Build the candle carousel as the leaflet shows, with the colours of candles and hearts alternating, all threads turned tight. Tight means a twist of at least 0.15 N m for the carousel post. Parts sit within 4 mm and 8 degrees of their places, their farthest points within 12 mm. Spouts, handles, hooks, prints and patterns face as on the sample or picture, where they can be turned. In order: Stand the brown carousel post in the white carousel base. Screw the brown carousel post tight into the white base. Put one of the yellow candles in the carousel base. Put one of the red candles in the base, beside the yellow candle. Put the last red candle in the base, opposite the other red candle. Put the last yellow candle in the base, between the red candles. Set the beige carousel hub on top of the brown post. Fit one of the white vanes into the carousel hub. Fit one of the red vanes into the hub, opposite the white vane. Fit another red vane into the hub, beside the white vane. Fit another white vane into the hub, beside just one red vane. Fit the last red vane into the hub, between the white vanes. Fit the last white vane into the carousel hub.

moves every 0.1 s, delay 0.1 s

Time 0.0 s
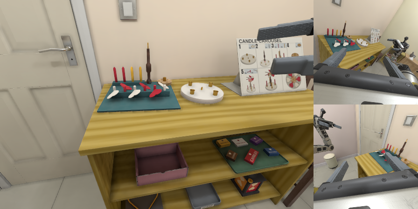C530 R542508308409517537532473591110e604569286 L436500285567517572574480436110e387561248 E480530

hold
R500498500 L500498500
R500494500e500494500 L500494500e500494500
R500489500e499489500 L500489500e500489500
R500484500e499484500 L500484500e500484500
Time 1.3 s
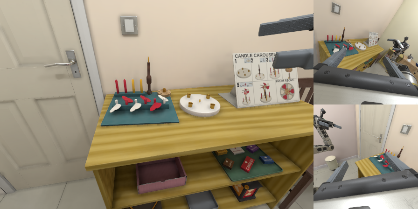C530 R542506308409517537532473591110e605569286 L436498285567517572574480436110e387561248 E480530

R500481500e499481500 L500481500e500482500
R500480500e499480500 L500480500e500480500
R500479500e500479500 L500479500e500479500
R500479500e500479500 L500479500e500479500
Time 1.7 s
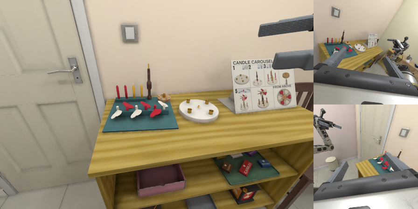C530 R542506308409517537532473591110e605569286 L436498285567517572574480436110e387561248 E480530

R500479500e500479500 L500479500e500479500
R500480500e499480500 L500480500e500480500
R500480500e499480500 L500480500e500480500
R500479500e500479500 L500479500e500479500
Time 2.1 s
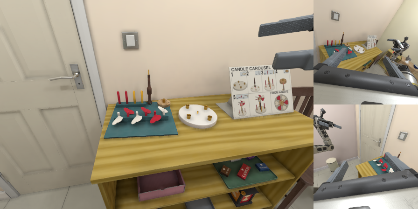C530 R542506308409517537532473591110e605569286 L436498285567517572574480436110e387561248 E480530

R500479500e500479500 L500479500e500479500
R500480500e499480500 L500480500e500480500
R500483500e497484500 L500484500e501484499
R500489500e496489499 L500489500e502489498
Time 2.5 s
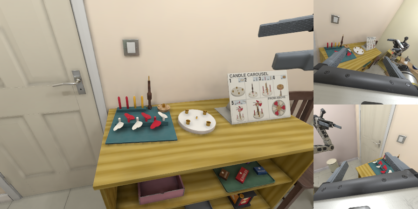C530 R542506308409517537532473591110e604569286 L436498285567517572574480436110e387561248 E480530

R500495500 L500495500
hold
hold
hold
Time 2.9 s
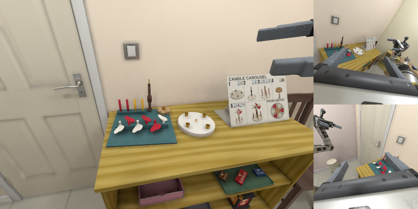C530 R542508308409517537532473591110e603570286 L436500285567517572574480436110e387562247 E480530

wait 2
B500500505
B500500517
B500500532
L499499499 B500500545
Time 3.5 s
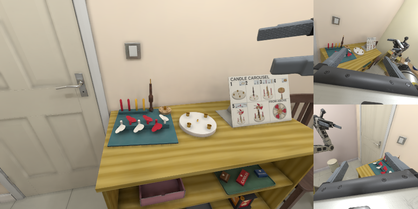C530 R542508308409517537532473591110e603570286 L436500285567517572574480436110e387562248 E480530

R499500500 B500500556
R499500500 L499500499 B500500566
B500500572
B500500575
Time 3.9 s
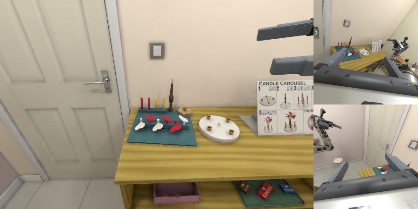C530 R542508308409517537532473591110e603570286 L435500284567517572574480436110e387561247 E480530

R499499500 B500500576
B500500574
R500500500 B500500568
B500500559
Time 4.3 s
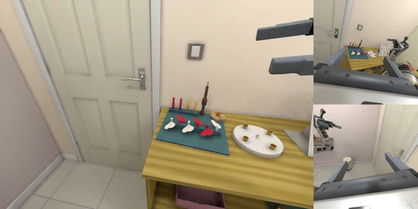C530 R542508308409517537532473591110e604569286 L435500284567517572574480436110e387562247 E480530

B500500549
B500500537
R501500500 B500500523
L501500501 B501500507
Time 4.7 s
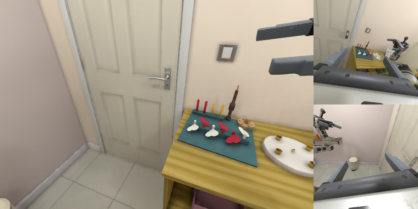C530 R542508308409517537532473591110e604570286 L435500284567517572574480436110e387562247 E480530

R502500500 B509500491
R501500500 B523499475
R500500502 L500500503 B539499460
R500501503 L500501505 B551498448
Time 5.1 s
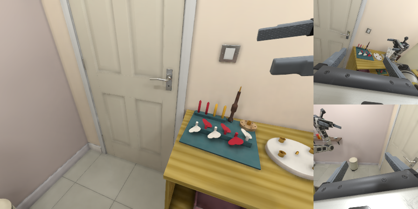C530 R542508308409517537532473591110e603570287 L435500285567517572574480436110e387562248 E480530

B557497441
B558497439
B554497443
B545498452
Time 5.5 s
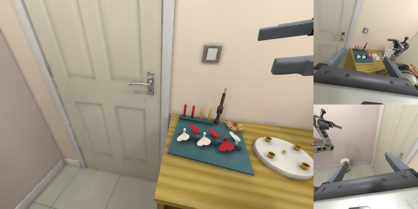C530 R542508308409517537532473591110e604570286 L436500285567517572574480436110e387561248 E480530

B532498466
B517499482
R500499498
L500499497
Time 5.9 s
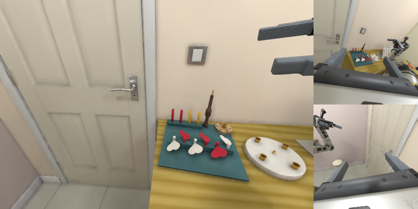C530 R542508308409517537532473591110e604569285 L436500285567517572574480436110e387561247 E480530

hold
L500500500
hold
hold
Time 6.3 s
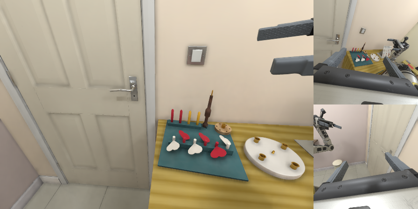C530 R542508308409517537532473591110e604570286 L436500285567517572574480436110e387561248 E480530

hold
E490502
E465506
E431513
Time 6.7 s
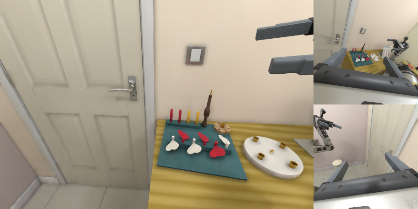C530 R541508309408517535530473592110e602569288 L435500283566517573575480437110e387561246 E479530

E401518
E385521
E389520
E412516
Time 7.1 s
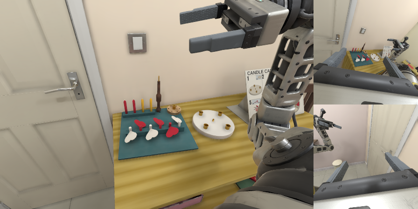C534 R505506319402517497492473596110e570568324 L417498254532517593594480471110e388560201 E456534

hold
hold
hold
hold
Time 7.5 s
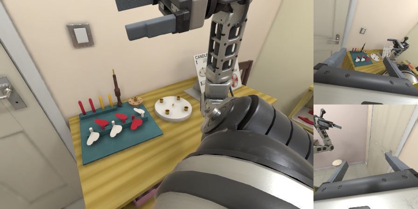C537 R482505318405517473469473591110e544567338 L412497235509517598598480494110e397559176 E443537

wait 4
R499500500
R497500501499500499500
R495500501498500499500
R493500502497500498500e498497502
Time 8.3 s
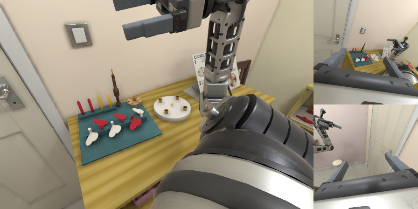C537 R481505318405518473469474591110e544566339 L412497234509517598598480495110e397558175 E442537

R490500503497501497500e495495504
R487500503497501497500e495494504
R485500504496501496500e494493505
R483500504495501495500e496492505
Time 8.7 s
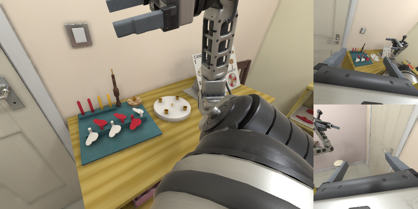C537 R477505319406520473469479593110e543564340 L412497234509517598598480495110e397558175 E442537

R480501505494502495500e496491505
R478503506494503494500e495491505
R477504507494504493500e494490506
R476506508494505493500e495488505
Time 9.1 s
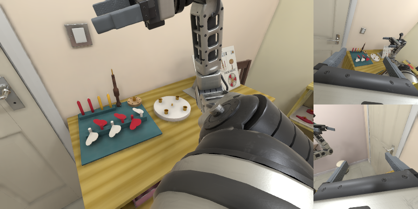C537 R469505321407525473470489595110e541560342 L412497234509517598598480495110e397559175 E442537

R474508509493506492500e496488505
R473510510493506492500e496487505
R473512511494507492500e496486505
R473514513495509491500
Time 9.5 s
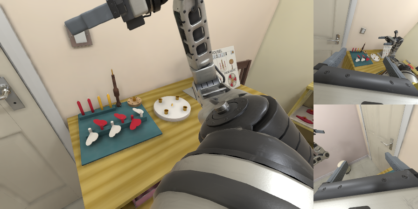C537 R458509325409534478477501597110e539555345 L412497234509517598598480495110e397559175 E442537

R474516515495510491500
R475519517495511491500e499486503
R477521520495512491500e501484503
R480523523496513491500e502484502
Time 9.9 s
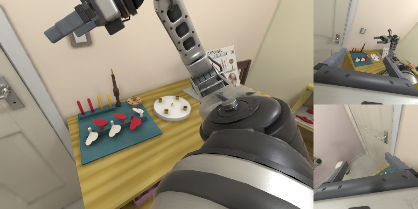C537 R447516331412545487491511599110e537549346 L412497234509517598598480495110e397558175 E442537

R483525526497514491500e502486502
R485526527497515491500e502485502
R489528529498515491500e504487501
R492528532499515492500e505487501
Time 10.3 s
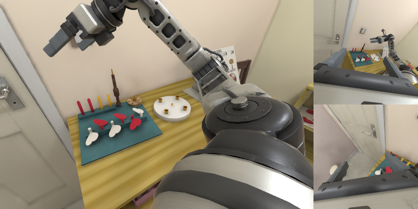C537 R439526342417556502514516598110e538543347 L412497234509517598598480495110e397558175 E442537

R496529533499516493500e507488500
R500529535500516493500e506491500
R504528534500515494500e507490499
R508528534500515494500e507492499 Le500501500
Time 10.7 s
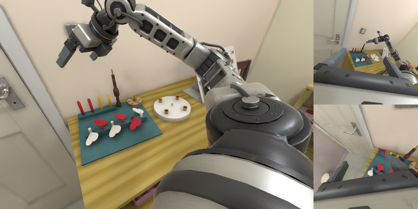C537 R437538356426565519537515592110e540538347 L412497234509517598598480495110e397559175 E442537

R510527534501515495500e507492499
R512526533502514495500e507494499
R513524531501513495500e506494499 Le500500500
R515522529501512496500e505494499 Le499500500
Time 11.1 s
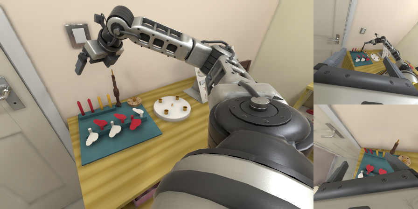C537 R440550370438570535557510582110e543535347 L412497234509517598598480495110e397559175 E442537

R516520527502512496500e506496497
R516518525502511497500e506497499
R516516522502509497500e505497499 Le500500500
R515515519501508497500e505498498
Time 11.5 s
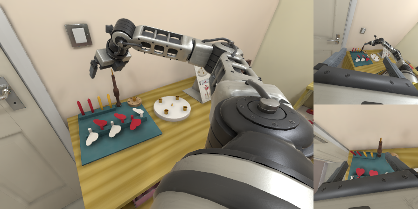C537 R447559382448572546570505571110e545533346 L412497234509517598598480495110e397559175 E442537

R513512516501507498500e504499498
R511510513501506498500e504498498
R510508511501504499500e503498499
R507506508501503499500
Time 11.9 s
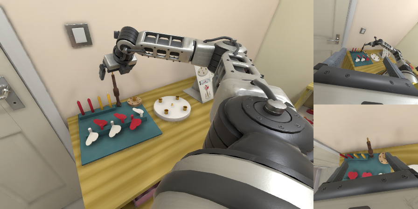C537 R453564389456573552577501563110e547532346 L412497234509517598598480495110e397558175 E442537

R505505505
R502503502500501499500
hold
hold
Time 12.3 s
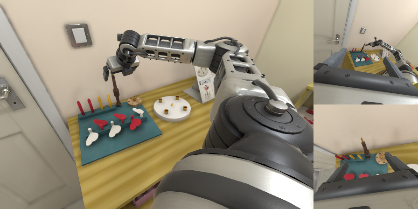C537 R455566392459573554579500561110e548532346 L412497234509517598598480495110e397559175 E442537

hold
R497505504500500500460
R493512509500500500460
R487522516500500500460
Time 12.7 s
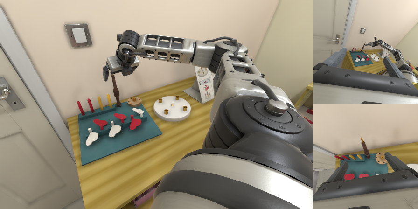C537 R454567392459573554580500561108e547532346 L412497234509517598598480495110e397559175 E442537

R483527521500500500475
R483529522
R484527520501500501500
R488521516
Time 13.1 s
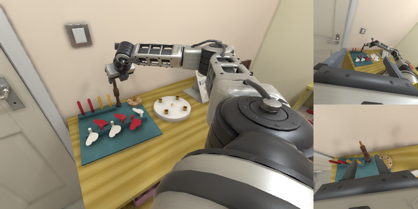C537 R448577400459574554580500561052e539534348 L412497234509517598598480495110e397559175 E442537

R491516512
R493512509500500500500e487500502
R493510507
R496505505
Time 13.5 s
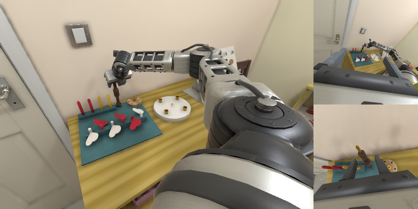C537 R444585406459573554580500561052e533536349 L412497234509517598598480495110e397559175 E442537

hold
hold
R500500500500500500460
R500500500500500500460
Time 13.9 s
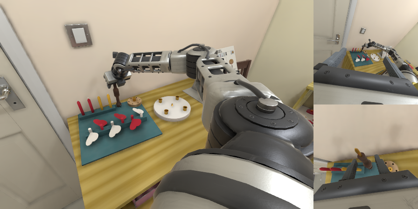C537 R443586407458573554579500561052e531536349 L412497234509517598598480495110e397559175 E442537

R500500500500500500476
hold
hold
R500500500500500500494
R500500500500500500504
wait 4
R500491500
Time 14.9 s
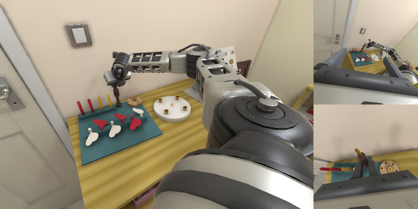C537 R443587407458573554580500561015e531536349 L412497234509517598598480495110e397559175 E442537

R501483500
R508478500500502500500
R518479499500505500500
R532481498500508500500
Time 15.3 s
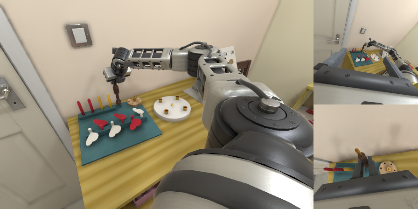C537 R444581407459573555580500560015e533535349 L412497234509517598598480495110e397559175 E442537

R545484497500510500500
R553488496500511500500
R557491496500511500500
R557492497500511500500
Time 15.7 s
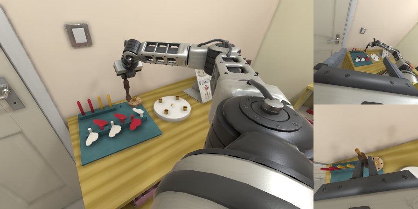C537 R461574406467573560587500549015e546533346 L412497234509517598598480495110e397559175 E442537

R557492497500512500500
R557493496500512500500
R558493495500511500500
R558494496499511500500e534504476
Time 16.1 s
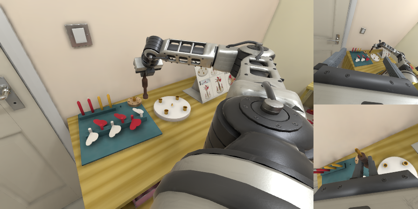C537 R485570404477572565594500533015e564533339 L412497234509517598598480495110e397559175 E442537

R557496496499511500500e531507476 Le499500500
R551501496500510499500
R543505496500509500500
R531510498500507500500
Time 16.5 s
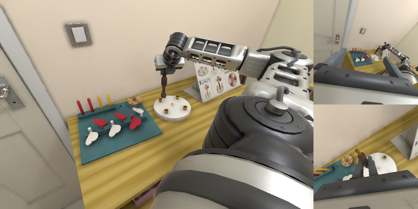C537 R509568402487573568598500518015e578534328 L412496234509517598598480495110e397558175 E442537

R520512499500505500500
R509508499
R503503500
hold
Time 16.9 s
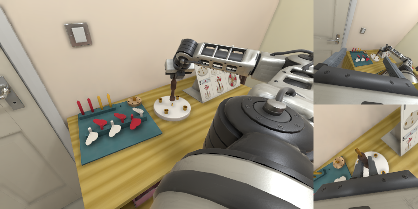C537 R519572402492573568599501511015e582534323 L412496234509517598598480495110e397558175 E442537

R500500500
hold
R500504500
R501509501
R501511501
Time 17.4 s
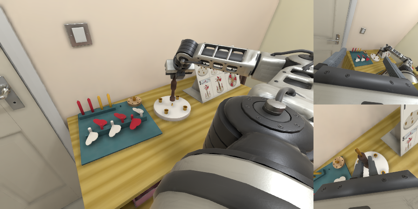C537 R519573402492573568599501511015e582534323 L412496234509517598598480495110e397558175 E442537

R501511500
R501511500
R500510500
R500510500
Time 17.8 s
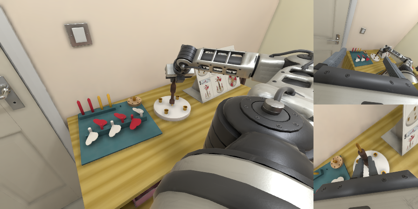C537 R519577402492573568599501511015e582534323 L412496234509517598598480495110e397558175 E442537

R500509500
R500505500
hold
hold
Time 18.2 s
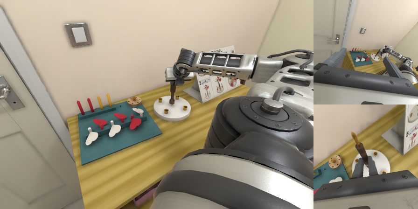C537 R519580402492573568599501511015e582534323 L412496234509517598598480495110e397558175 E442537

R500501500500500500510
R500501500500500500509
hold
hold
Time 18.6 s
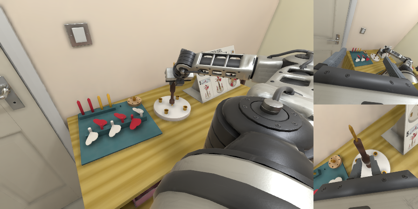C537 R519581402492572568599501511024e582534323 L412496234509517598598480495110e397558175 E442537

R500499500497500499500
R500498500492500499500
R500497500487500499500
R500497500484500498500
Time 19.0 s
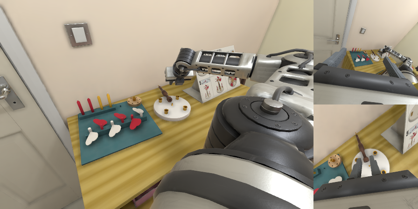C537 R519580402493576565599500510024e581534324 L412496234509517598598480495110e397558175 E442537

R500496499482500498500
R499496499481500498500
R499495498480500498500
R500495498481500498500
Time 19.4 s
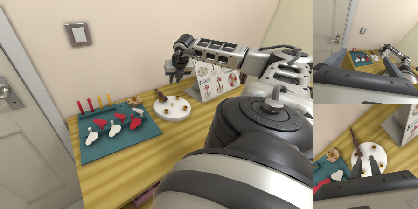C537 R519579402495590543599500510024e576533330 L412496234509517598598480495110e397558175 E442537

R500495498481500498500
R500495498481501498500
R499494499483500498500
R500495499485500498500
